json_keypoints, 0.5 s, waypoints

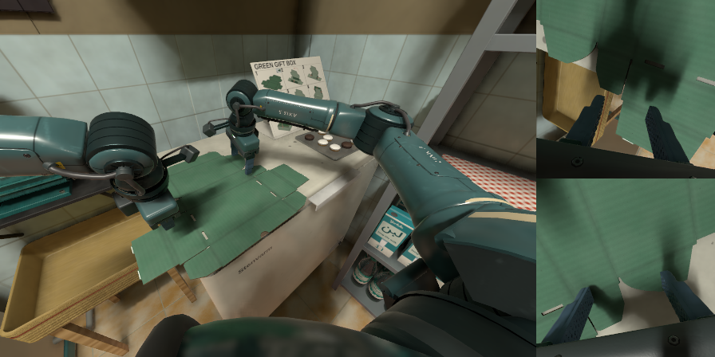R 574 -163 36, 26 3 -97, 95 16 26, 80. L 426 61 55, 38 12 -92, -88 -27 -40, 50. Base. Camera 107 -36 350, 70 -33 -63, -43 -90 0
{"right": {"points": [543.6, -165.9, 151.6, 526.8, -170.6, 22.7, 622.1, -154.8, 48.5]}, "left": {"points": [380.5, 46.4, 165.6, 395.2, 51.2, 41.6, 456.5, 70.0, 69.2]}, "base": [0.0, 0.0, 0.000]}

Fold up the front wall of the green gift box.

{"right": {"points": [511.7, -141.3, 125.8, 462.2, -152.7, 6.1, 560.0, -132.0, 5.5]}, "left": {"points": [290.9, -48.0, 179.2, 310.7, -41.8, 56.0, 370.8, -23.3, 86.4]}}
